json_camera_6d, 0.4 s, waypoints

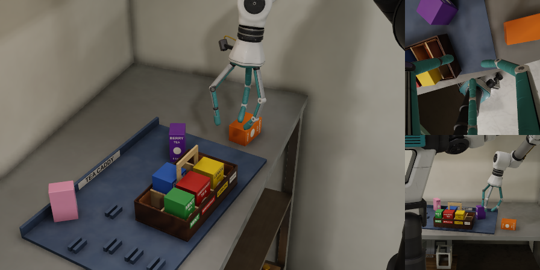R 87 -33 1388, -11 92 38, 97 1 25, 55, tips 0 -50 200, 23 13 200, -23 13 200. Base. Camera 869, 0 -83 -55
{"arm": {"position": [0.087, -0.033, 1.388], "rotation": [-0.224, -0.394, 0.891, 0.968, 0.012, 0.249], "gripper": 0.055, "thumb": [0.000, -0.050, 0.200], "index": [0.023, 0.013, 0.200], "middle": [-0.023, 0.013, 0.200]}, "base": [0.000, 0.000, 0.000]}

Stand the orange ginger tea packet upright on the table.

{"arm": {"position": [0.140, -0.060, 1.502], "rotation": [0.419, -0.129, 0.899, 0.883, 0.291, -0.369], "gripper": 0.056, "thumb": [0.000, -0.050, 0.199], "index": [0.023, 0.013, 0.200], "middle": [-0.022, 0.013, 0.200]}, "base": [0.000, 0.000, 0.000]}
